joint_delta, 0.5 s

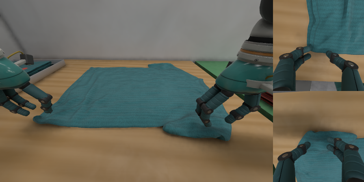R joints 53 77 -60 133 76 -81 -7, 301 -265 60, -2 0 -100, 27 96 -1, 43, tips 0 -30 145, 12 30 147, -12 30 147. L joints 68 60 -68 106 -106 78 -45, 456 208 58, 11 -2 -99, -28 -96 -1, 40, tips 0 29 146, 12 -28 147, -12 -28 147. Torso joints 486. Base. Head -14 35. Camera 194 -21 260, 79 -20 -57, -24 -97 0

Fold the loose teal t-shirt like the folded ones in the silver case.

R468480477491432521509501t500499500i500500500m500500500 L484466482461489492495501t500500500i500500500m500500500
